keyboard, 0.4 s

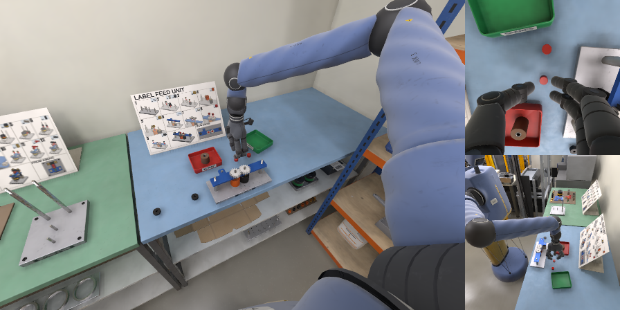R 16 610 658, 0 100 0, 43 0 -90, 29, tips 0 -27 177, 15 25 178, -15 25 178. Base. Camera 674, 0 70 72, 100 0 0

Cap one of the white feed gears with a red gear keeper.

> a1 f27 w1
